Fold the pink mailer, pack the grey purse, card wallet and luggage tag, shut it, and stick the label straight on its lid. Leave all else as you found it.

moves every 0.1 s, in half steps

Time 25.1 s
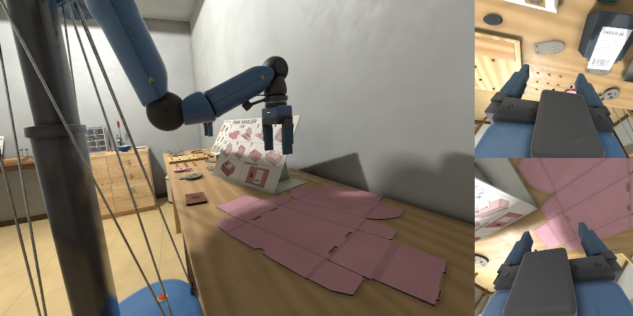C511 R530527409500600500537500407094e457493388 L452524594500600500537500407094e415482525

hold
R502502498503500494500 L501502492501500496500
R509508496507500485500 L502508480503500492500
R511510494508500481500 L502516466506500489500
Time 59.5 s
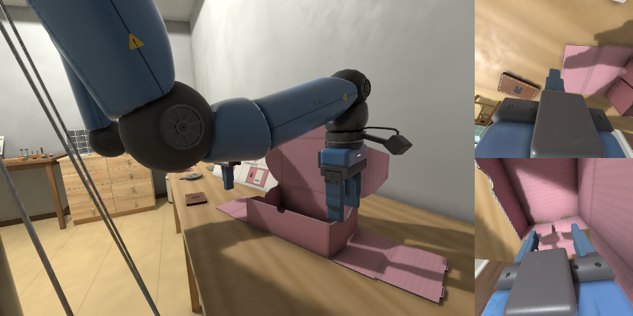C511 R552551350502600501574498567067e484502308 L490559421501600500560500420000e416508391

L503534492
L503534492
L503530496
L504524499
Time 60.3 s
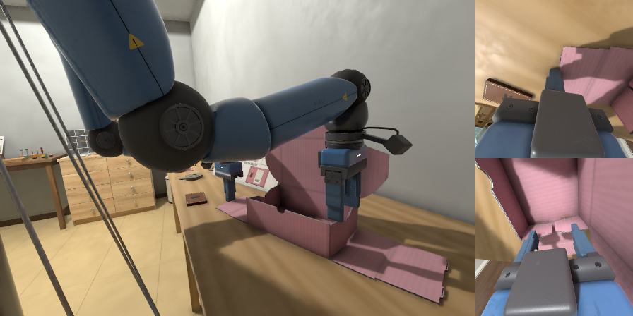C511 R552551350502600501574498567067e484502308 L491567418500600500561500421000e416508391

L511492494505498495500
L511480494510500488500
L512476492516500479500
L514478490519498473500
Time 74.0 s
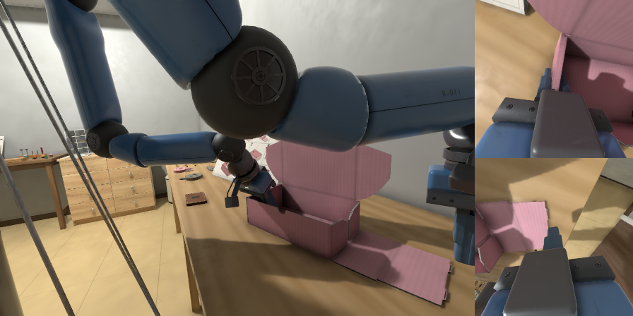C511 R581557321500600500574500433000e504494302 L520563391542582538567500426014e418508386

R502514498498502500500
R501528496
R500536498500502500500
R500536498500502500500
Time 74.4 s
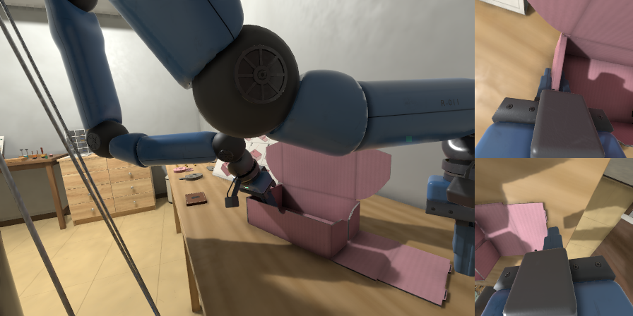C511 R581562320500600500574500432000e504493302 L520563391542582538567500426014e418508386

R500530498
R500522500
R497512506
R494504509
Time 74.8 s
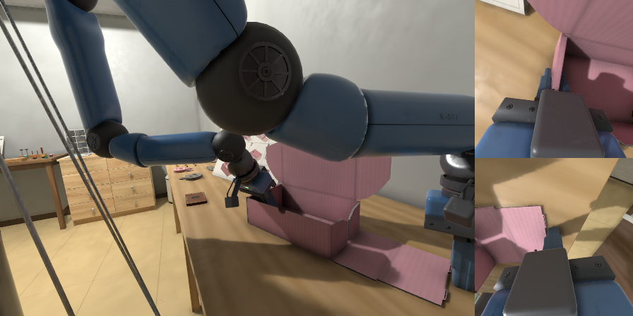C511 R581567320500600500573500432000e505493302 L520563391542582538567500426014e418508386

R494502509
R495500507
R495492507505500495500
R493484507512500488500
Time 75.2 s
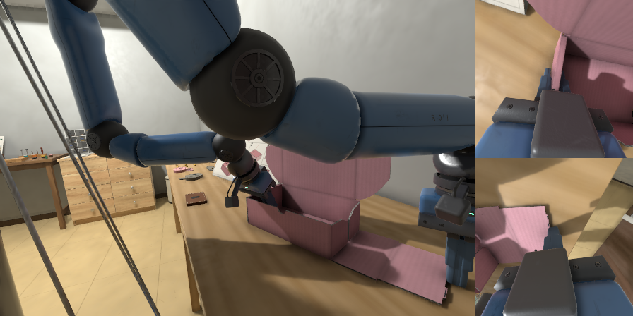C511 R580566322502600501573499432000e502495302 L520563391542582538568500426014e418508386

R491480506518502481500
R490480508522504480500
R490482508521512486500
R488484508518522493500
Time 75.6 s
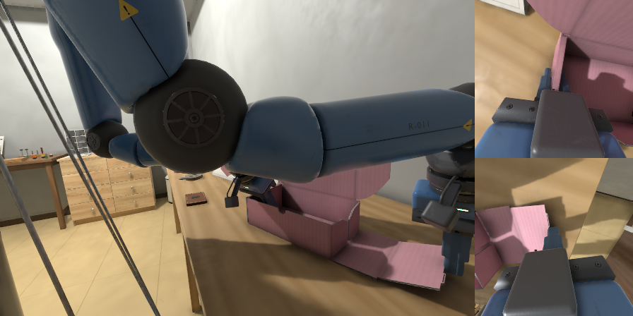C511 R579561322517598514569498428000e491501298 L520563391542582538567500426014e418508386

R488484510514528499500
R485482514510526502500
R475480524506516501500
R467480535504504501500
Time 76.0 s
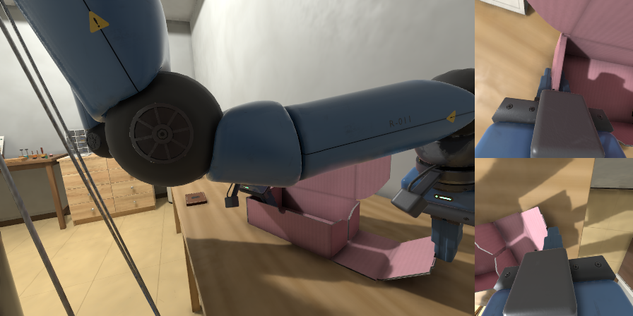C511 R577556324522596517555502417000e486503297 L520563391542582538567500426014e418508386

R459488543504496499500
R454498549504492499500 L502506502
R459494545505490497500
R464482542505490493500
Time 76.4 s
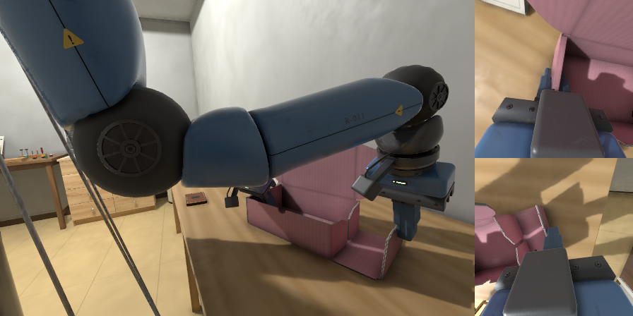C511 R569553332523595520558502419000e479505298 L520563391542582538568500426014e418508386

R466476541506490491500
R466474539506492491500
R466476539506492489500
R468478539506492489522
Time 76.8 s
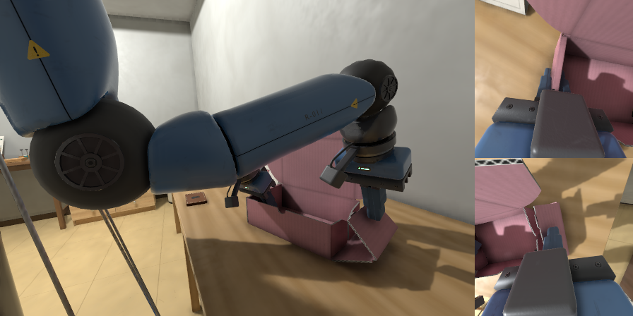C511 R561547342530592526565500424000e470507297 L520563391542582539568500426014e418508386

R471482533508494489500
R477486526510496488540
R482492519510498488540
R485498517510500490540
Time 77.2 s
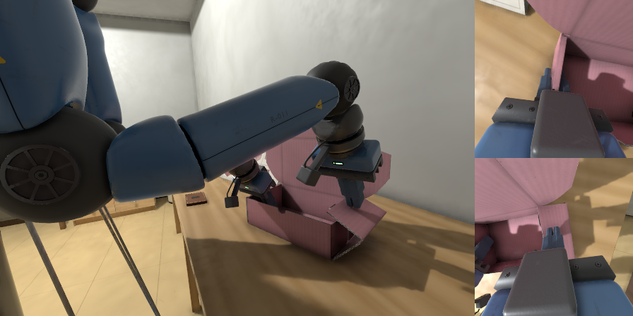C511 R555544348538587533567499426009e463508294 L520563391542582539568500426014e418508386

R485504517510500492540
R487506518510500492537
R492516513509500496500
R497524508508500499494
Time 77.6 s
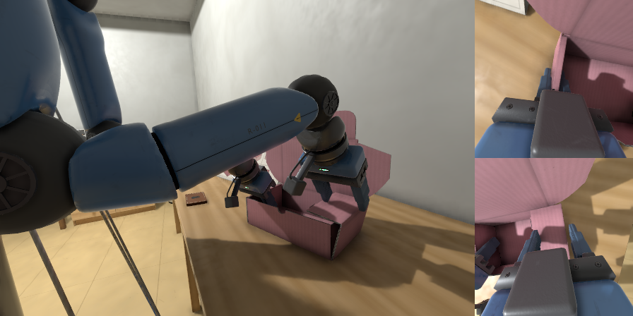C511 R552546351543582539567501425060e457508292 L520563391542582539568500426014e418508386

R501526506511500506500
R502528509514500511480
R504530511514500513500
R504530509512500510500
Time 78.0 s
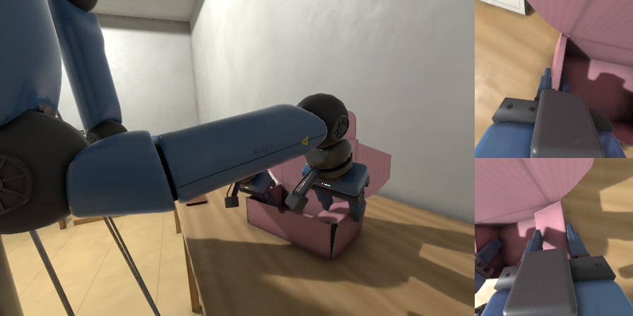C511 R552551353538580546566510426049e458508292 L520563391542582539568500426014e418508386

R504538509507500507500
R507536505502500502489
R508532501493500495500
R504530501486500489490
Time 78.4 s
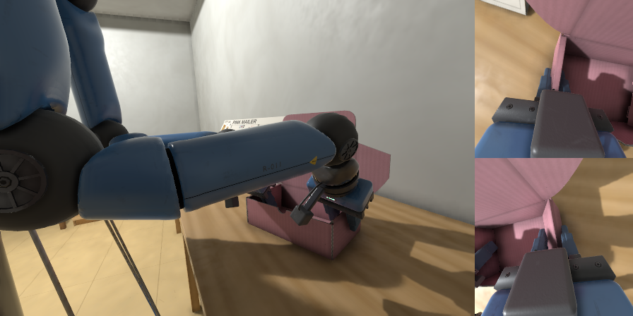C511 R554558354537580547566513426030e460508293 L520563391542582539568500427014e418508386

R507522497486500487490
R507520497489498492490
R507518497491500494490
R507514497492500497500
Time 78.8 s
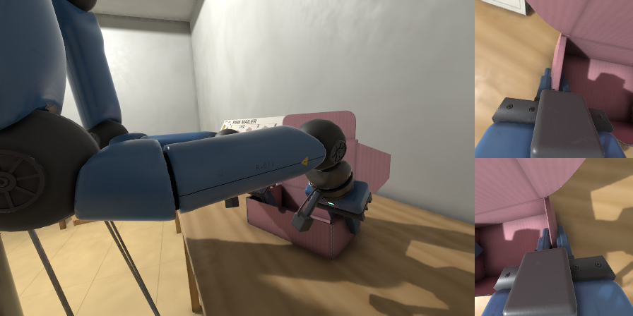C511 R555559353543581541567502426015e459508293 L520563391542582539568500427014e418508386

hold
hold
R504518499498502500496
R504526499
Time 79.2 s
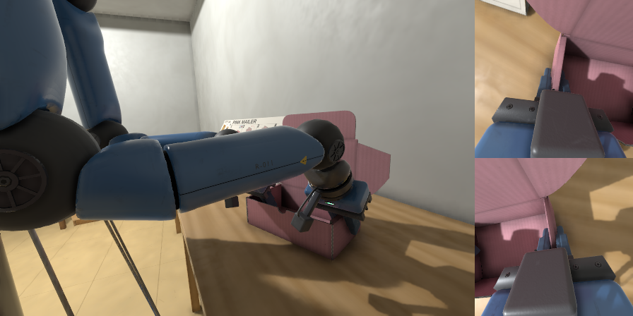C511 R556560352544581540567500426014e459508293 L520563391542582539568500427014e418508386

R502532500
R502536500498500500507
R502538500
R500538500
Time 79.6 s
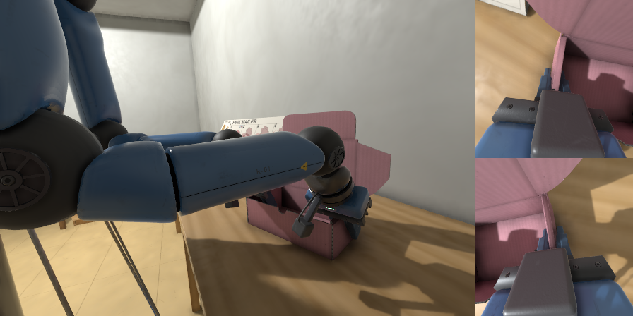C511 R556562352544581539567500426014e460508293 L520563391542582539568500427014e418508386

R502536500
R502534500
hold
hold
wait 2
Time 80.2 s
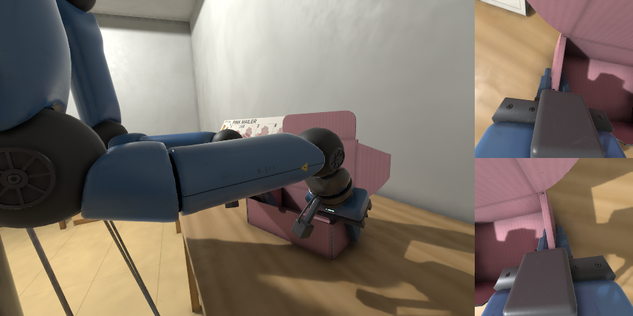C511 R556563352543582538567499426014e461508293 L520563391543582539568500427014e418508386

R502520502 L506502501
R502512502 L508498501
R502504502
R500496502 L506498503500500498500
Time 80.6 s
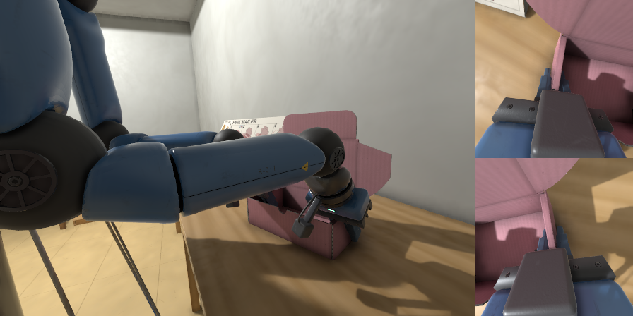C511 R556563352543582537566499425014e460508293 L521563391543582539567500426014e418508386

R491496504505502497500 L501498506500502498500
R480496507503508496500 L495500513500508498500
R464498510500514498500 L487500524500514500500
R451500511502520498500 L484500534500520500500
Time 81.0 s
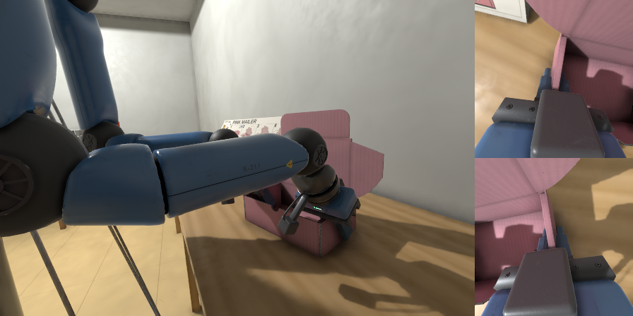C511 R551563353547582534560499420014e457508291 L519563395546581535561500421014e414508387

R440500515502526498500 L483502539500526500500
R432500518500528498500 L480502543500528500500
R427500519500528498500 L478502543500528500500
R429500519502530498500 L480502541500528500500
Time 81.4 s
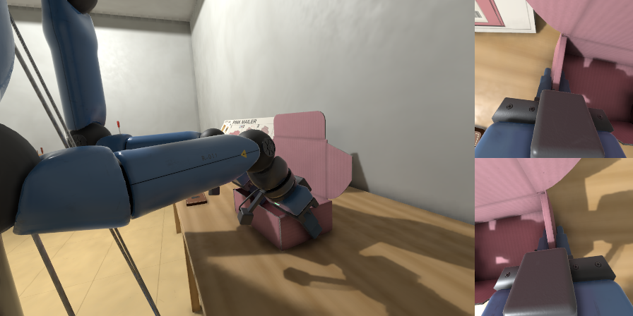C511 R536563356553582523541499409014e451508286 L514563404553581524542499409014e405508388

R436500519502528498500 L483502536502526498500
R444500518503522496500 L486502530502522498500
R457500514500516498500 L490502523500516500500
R472502511500510498514 L493502515500510500514
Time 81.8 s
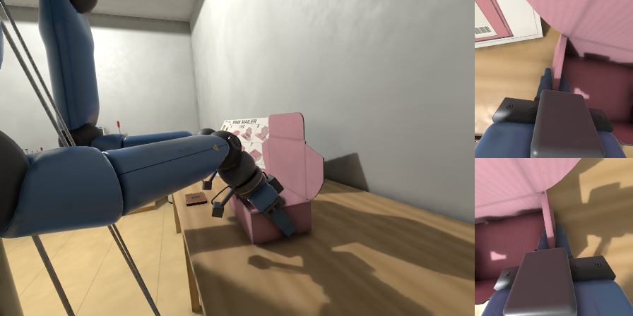C511 R525563359556581514526499403014e451508283 L511563410556581515527500404014e400508387

R486500508
R495500503502502498500 L500502502
L500502500500500500500
hold
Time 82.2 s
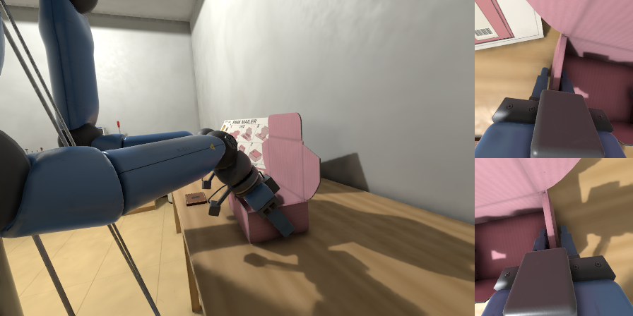C511 R524563360556581514524500403028e451508283 L511563411557581515525500403028e400508386

hold
hold
hold
R486482497 L486482497
R469458492 L471460493
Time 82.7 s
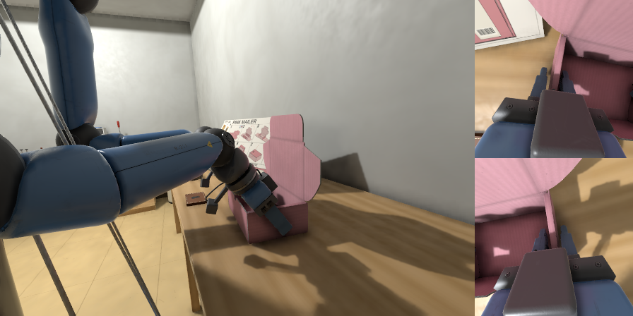C511 R523561360556581514524500403028e450508282 L510561410556581515526500403028e399508386

R454432487 L457440488
R446420482 L447426488500500500503
R461428468 L443430500502502502500
R485444450 L444446518501506506510
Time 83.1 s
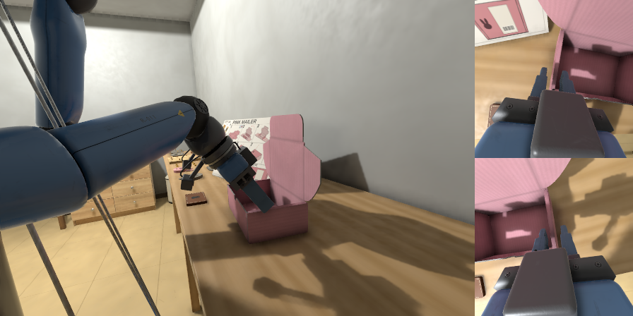C511 R512544354557581515524500403028e448506274 L497545409556582514524500403028e388506384

R515464428 L448472549500512512500
R538480414498500500500 L451496578501516516518
R539490422 L451506591501516516500
R529492440 L448508592501516518508
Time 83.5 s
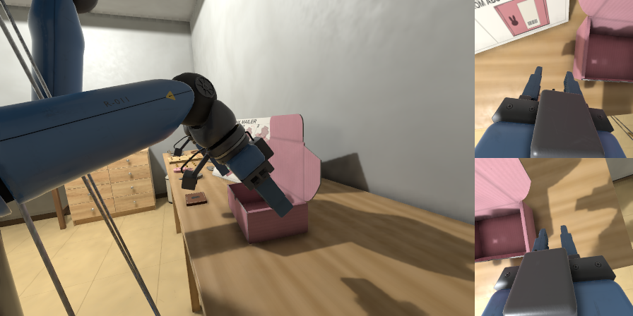C511 R519540337557581514525500403028e438503267 L486544426548588508513503401053e391506377

R516496468 L446508592503518519500
L446506592503518519508
L448506592503518519500
L448506594503518519508
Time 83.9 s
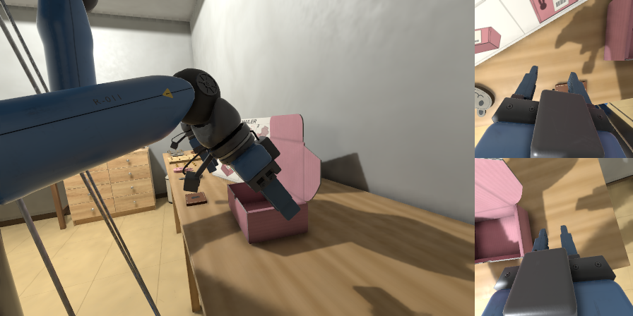C511 R520540335557581514524499403028e434503267 L475545445537593504498505400069e403508381

L446506594502516521500
L446506594502516521507
L446504592501518518500
L446504594501518518508
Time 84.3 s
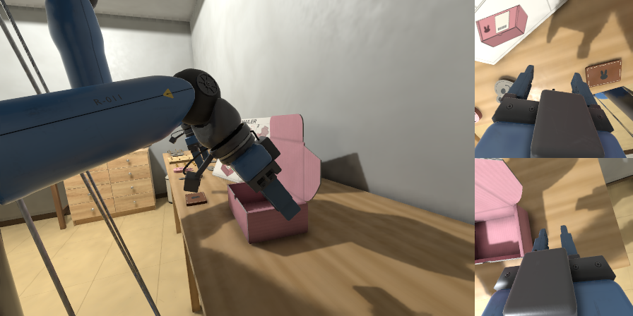C511 R520540335557581514524499403028e435503267 L465546463525597501486504401077e413508394

L446504594503518519500
L446506592503518519508
L449508588502518521500
L452516583503516519500
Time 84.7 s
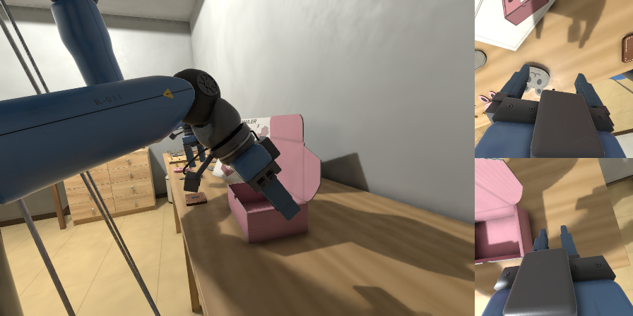C511 R520540335557581514524499403028e435503267 L452548485510600499470502405093e418505410

L458536576503514517500
L461554566501512514500
L471556549502510511500
L480548533503508507500
